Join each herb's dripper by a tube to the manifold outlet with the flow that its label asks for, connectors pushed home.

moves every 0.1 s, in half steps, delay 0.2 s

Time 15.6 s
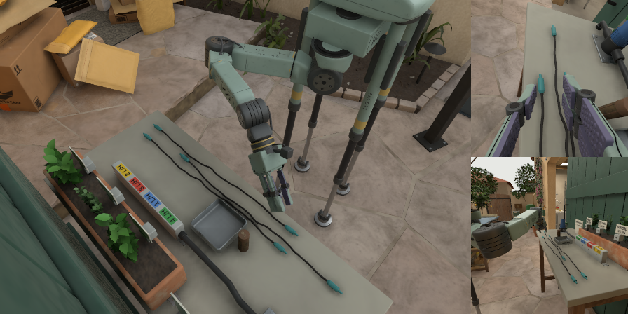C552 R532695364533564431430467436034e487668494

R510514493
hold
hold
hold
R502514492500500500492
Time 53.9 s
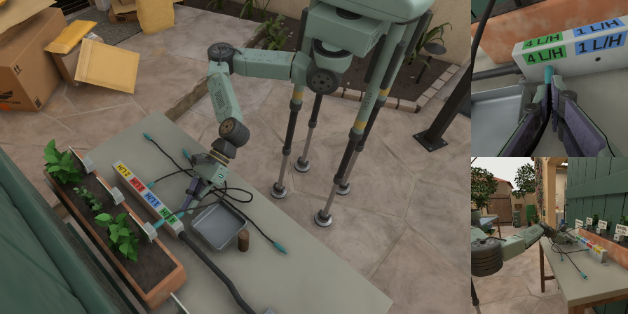C552 R467707369447548430432526569004e489680501

hold
R501500502500500500514
hold
hold
hold
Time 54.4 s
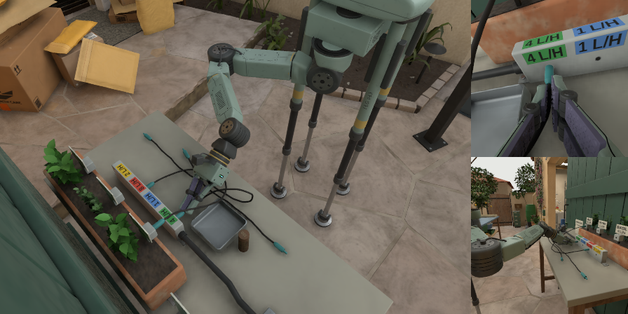C552 R467707369447548430432526569007e489681502

R501496502
R504486509
R506472520503502501500
R505464530506514501500
R506462534508526502500
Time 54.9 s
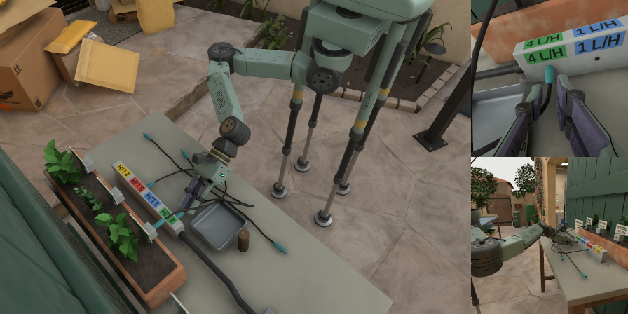C552 R468706370447548430432526569018e489680502

R504470531511530502500
R499480527512534504516e489454457
R497484524512536504500
R497488524513538501500
R495488525513538501500
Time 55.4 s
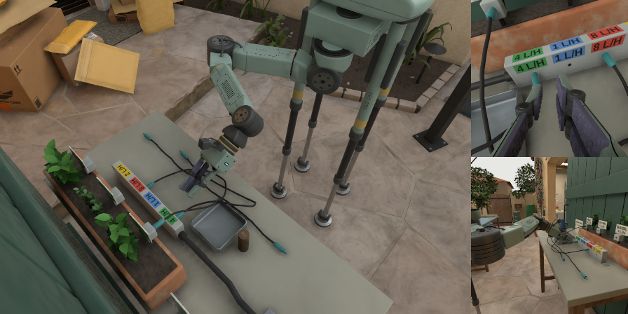C552 R469697378433552447449519584020e488670498

R495490525514536500500e495464438
R495492525513536498500e501444444
R495494525513536498500e510420446
R493494526513538498500e514424445
R493494526514536496500e512454449
